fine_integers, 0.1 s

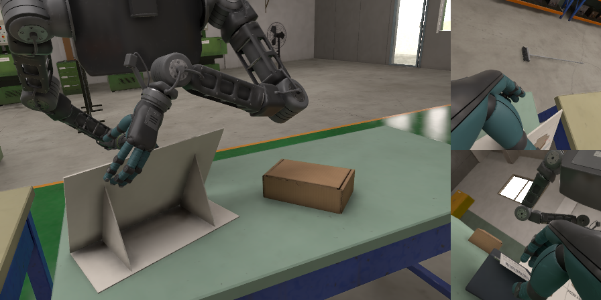R -210 33 88, 66 39 -64, 54 34 77, 34, tips 15 22 124, 21 71 126, 4 71 126, -13 72 121. L 284 -155 287, -40 -69 -61, -89 14 43, 96, tips 15 12 123, 21 -106 124, 4 -106 126, -12 -107 122. Base. Camera 970 -202 521, -85 39 -35, 43 90 -7
-20953,3339,8799,12255,21982,10183,3411,1525,2210,12442,2062,7102,12585,401,7139,12575,-1276,7203,12132,28389,-15549,28742,16157,-15429,2551,9600,1477,1227,12297,2086,-10575,12419,421,-10575,12555,-1221,-10698,12184,0,0,0

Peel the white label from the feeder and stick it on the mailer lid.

-19584,4213,8148,12256,21996,10169,3444,1535,2181,12447,2060,7118,12588,403,7136,12579,-1278,7200,12135,28414,-15564,28775,16153,-15429,2557,9600,1557,1193,12316,2148,-10539,12441,424,-10593,12553,-1297,-10669,12156,4,-3,-1
